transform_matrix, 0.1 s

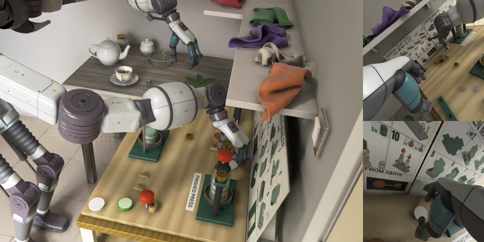R 945 8 42, 2 -1 -100, 84 -54 2, 31, tips 23 23 135, 24 93 137, 8 54 93. L 667 343 231, 2 0 -100, -95 31 -2, 63, tips 21 -16 153, 34 -100 155, 9 -99 155. Base. Camera 936 -907 841, -16 80 -58, 97 24 6
right matrix: 0.542 0.840 0.015 0.945 0.840 -0.542 -0.006 0.008 0.003 0.016 -1.000 0.042; gripper: 0.031; thumb: 0.023 0.023 0.135; index: 0.024 0.093 0.137; middle: 0.008 0.054 0.093
left matrix: -0.313 -0.950 0.021 0.667 -0.950 0.313 -0.001 0.343 -0.005 -0.020 -1.000 0.231; gripper: 0.063; thumb: 0.021 -0.016 0.153; index: 0.034 -0.100 0.155; middle: 0.009 -0.099 0.155
base: 0.000 0.000 0.000

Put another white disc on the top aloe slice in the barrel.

right matrix: 0.542 0.840 0.016 0.945 0.840 -0.542 -0.006 0.009 0.003 0.017 -1.000 0.041; middle: 0.008 0.054 0.092
left matrix: -0.313 -0.950 0.020 0.667 -0.950 0.313 -0.001 0.343 -0.005 -0.020 -1.000 0.231; thumb: 0.021 -0.017 0.153; index: 0.033 -0.100 0.155
